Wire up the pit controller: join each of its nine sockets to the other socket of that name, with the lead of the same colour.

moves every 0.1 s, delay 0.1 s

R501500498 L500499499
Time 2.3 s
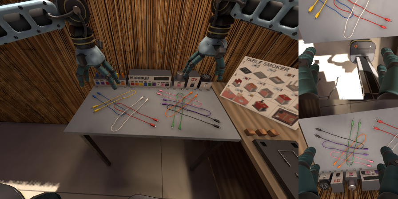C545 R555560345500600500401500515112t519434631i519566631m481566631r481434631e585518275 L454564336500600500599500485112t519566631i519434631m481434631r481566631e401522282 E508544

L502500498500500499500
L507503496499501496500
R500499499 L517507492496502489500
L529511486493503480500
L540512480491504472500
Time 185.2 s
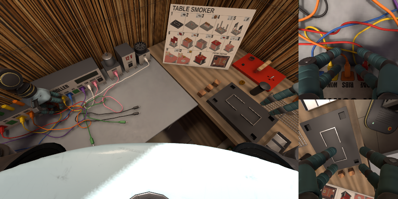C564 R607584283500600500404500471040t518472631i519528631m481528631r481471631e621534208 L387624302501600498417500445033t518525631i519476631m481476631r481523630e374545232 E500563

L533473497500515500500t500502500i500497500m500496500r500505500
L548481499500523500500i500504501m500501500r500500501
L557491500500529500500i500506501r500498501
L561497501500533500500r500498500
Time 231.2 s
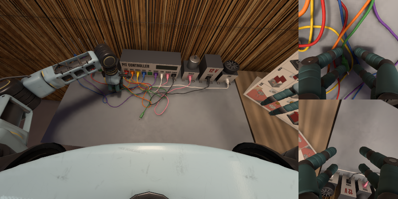C564 R607584283500600500404500471040t518472631i519528631m481528631r481471631e621534208 L457631334496600500492500400020t518518631i519482631m481488628r481518631e400574286 E500563

L498507499499500492500m500489505
Lm500493503
hold
Li500499500
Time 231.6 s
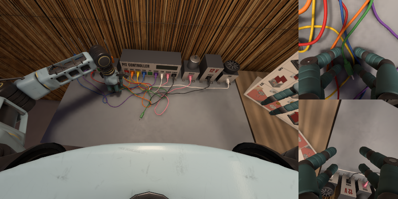C564 R607583283500600500404500471040t518472631i519528631m481528631r481471631e621534208 L457632333504600500492500400021t518518631i519480631m481479632r481518631e397573283 E500563

Lm500499501
Lt500496500i500505500m500506500r500495500
L499501501500495499500m500507499
L499501501500490497500t500496500i500506500m500509499r500495500
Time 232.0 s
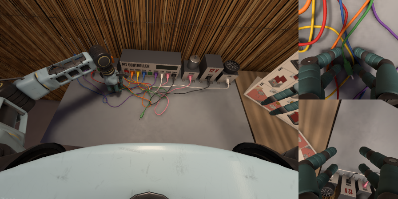C564 R607583283500600500404500471040t518472631i519528631m481528631r481471631e621534208 L457632333505600500492500400017t518516631i519483631m481480632r481516631e397573283 E500563

L498500501500487496500t500496500i500506500m500508499r500494500
L498500500500487496500t500496500i500505500m500507499r500494500
L498500500500491497500t500496500i500505500m500507499r500494500
Lt500496500i500505500m500501499r500500499
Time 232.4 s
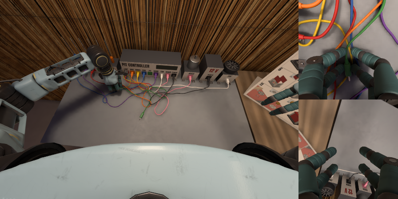C564 R607583283500600500404500471040t518472631i519528631m481528631r481471631e621534208 L457632334509600501507500400005t518511631i519490631m481486632r481511632e396574282 E500563

L499501500500498499500t500496500i500505500m500501499r500500499
Lt500496500i500505500
Lt500495500i500505500
Lt500495500i500506500
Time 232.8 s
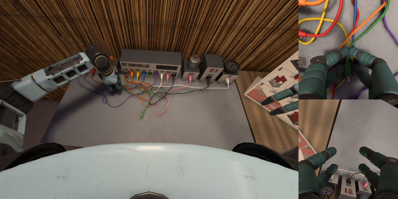C564 R607583283500600500404500471040t518472631i519528631m481528631r481471631e621534208 L457632334510600501510500400000t518508631i519494632m481486631r481512631e395574281 E500563

Lt500494500i500506499
Lt500497499i500505498m500502500r500498500
Lt500481489i500528482m500526487r500475487
Lt500468476i500545460m500544467r500457467
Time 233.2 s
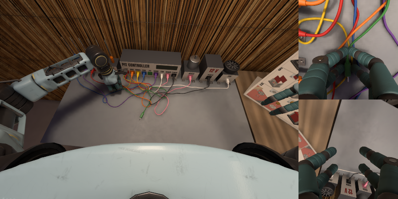C564 R607583283500600500404500471040t518472631i519528631m481528631r481471631e621534208 L457632334510600501510500400000t518506633i519494633m481487631r481512631e395574281 E500563

Lt500461466i500550440m500550449r500450448
Lm500548450
Lt500464468
L499499499
L500492499500500502500
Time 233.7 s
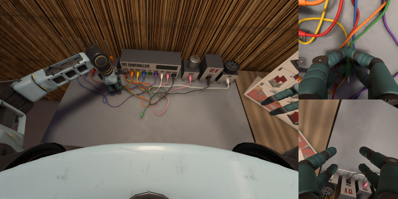C564 R607583283500600500404500471040t518472631i519528631m481528631r481471631e621534208 L457632334510600501510500401000t518503630i519495633m481490631r481510631e395574281 E500563

L500483499500500504500
L500475500500500505500
L500471500499500505500t501465469m500548450
L500472499499500505500
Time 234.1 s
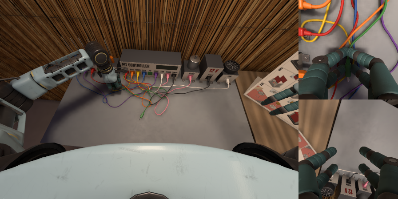C564 R607583283500600500404500471040t518472631i519528631m481528631r481471631e621534208 L457627334506600501510500401000t518503630i519495633m481489631r481510631e396572283 E500563

L500477499499500505500t500465469
L500485499
L499493499500500502500
hold
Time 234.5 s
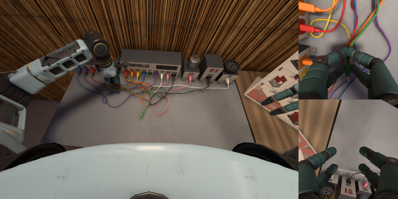C564 R607583283500600500404500471040t518472631i519528631m481528631r481471631e621534208 L457619334500600500510500401000t518503630i519495633m481490631r481510631e398569285 E500563

hold
hold
L492499501500508500500
L483499502500517500500
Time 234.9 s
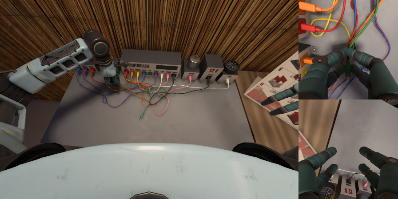C564 R607583283500600500404500471040t518472631i519528631m481528631r481471631e621534208 L456618334500600500509500400000t518503630i519495633m481490631r481510631e398569286 E500563

L476498502500528500500
L473498502500536500500
L473497503500541500500
L473497503500543500500e488490490
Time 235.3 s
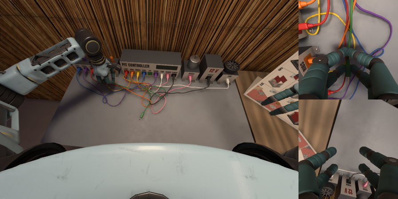C564 R607583283500600500404500471040t518472631i519528631m481528631r481471631e621534208 L448618335500600500473500404000t518503630i519495633m481490631r481510631e394567283 E500563

L474497503500544500500e489489491
L475498502500544500500
L475498502500544501500
L475498503500544501500
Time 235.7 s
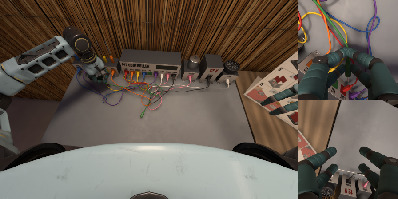C564 R607583283500600500404500471040t518472631i519528631m481528631r481471631e621534208 L439617337500600500426500432000t518503630i519495633m481490631r481510631e389564279 E500563

L475500505500544500500
L475503507500544500500
L475510511500542501500
L477517515500538501500
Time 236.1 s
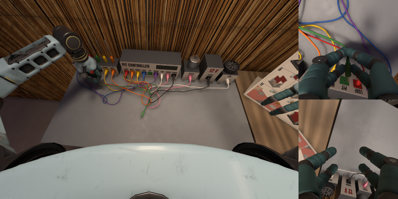C564 R607583283500600500404500471040t518472631i519528631m481528631r481471631e621534208 L430618339500600500402500481000t518503630i519495633m481489631r481510631e387563276 E500563

L485521516500525501500
L493522515500512500500
L498515509
L500507504
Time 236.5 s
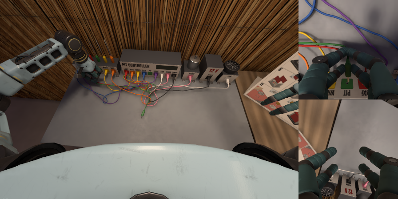C564 R607583283500600500404500471040t518472631i519528631m481528631r481471631e621534208 L426625345500600499400500510000t518503630i519495633m481489631r481510631e389565278 E500563

hold
hold
hold
L500501503499501500500
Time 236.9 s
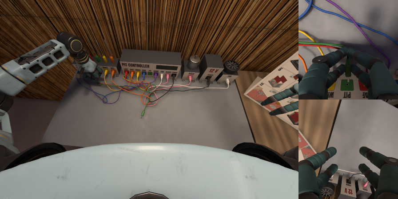C564 R607583283500600500404500471040t518472631i519528631m481528631r481471631e621534208 L426626346500600500400500510000t518503630i519495633m481489631r481510631e390565278 E500563

L500502506498502501500
L501503508498503501500
L501503509498503501500
L500502508
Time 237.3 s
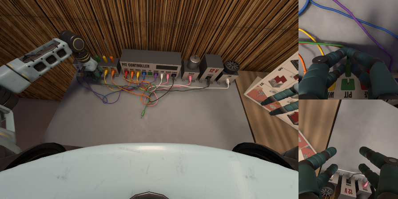C564 R607583283500600500404500471040t518472631i519528631m481528631r481471631e621534208 L426627348499600497401500512000t518503630i519495633m481489631r481510631e392566281 E500563

L500501507
L499500506500500500500
L500499505
hold
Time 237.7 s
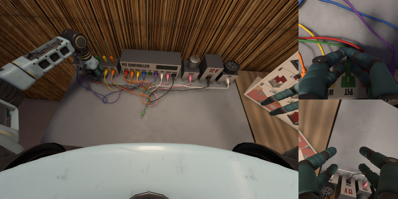C564 R607583283500600500404500471040t518472631i519528631m481528631r481471631e621534208 L426628351499600496401500513000t518503630i519495633m481489631r481510631e394566283 E500563

hold
L499499501
hold
hold
L499498501
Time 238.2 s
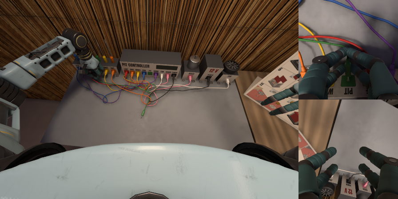C564 R607583283500600500404500471040t518472631i519528631m481528631r481471631e621534208 L426628351499600496401500513000t518503630i519495633m481489631r481510631e395566284 E500563

L499497501
L499495501
L500494501
L500496502
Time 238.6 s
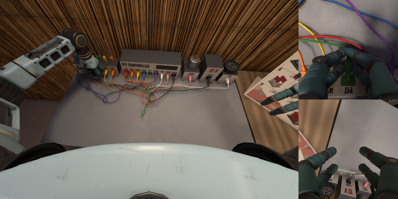C564 R607583283500600500404500471040t518472631i519528631m481528631r481471631e621534208 L426627351499600496401500513000t518503630i519495633m481489631r481510631e395566284 E500563

hold
L500498504
L500499505
hold
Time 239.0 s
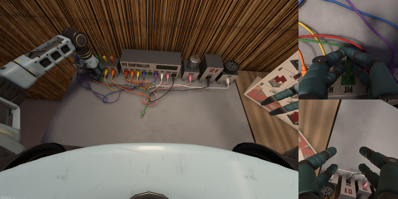C564 R607583283500600500404500471040t518472631i519528631m481528631r481471631e621534208 L427627352499600495401500513000t518503630i519495633m481489631r481510631e396566285 E500563

hold
hold
L500498504
L500498506
L500498508
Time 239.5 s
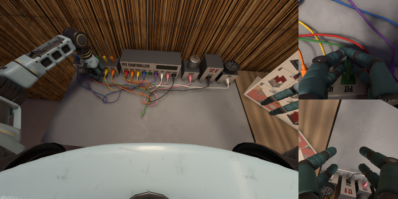C564 R607583283500600500404500471040t518472631i519528631m481528631r481471631e621534208 L427627353499600495401500513000t518503630i519495633m481489631r481510631e396567286 E500563

L500498510
L500498513
L501498514
L501498514
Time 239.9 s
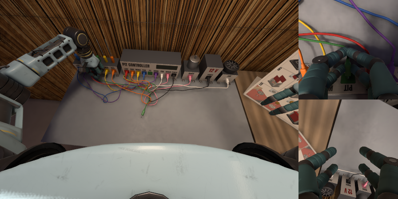C563 R607583283500600501404500471040t518472631i519528631m481528631r481471631e621535209 L427627354499600495401500513000t518502630i519495633m481489631r481510631e398567288 E500563

hold
L500499508
L500499503e495495497
L500500498
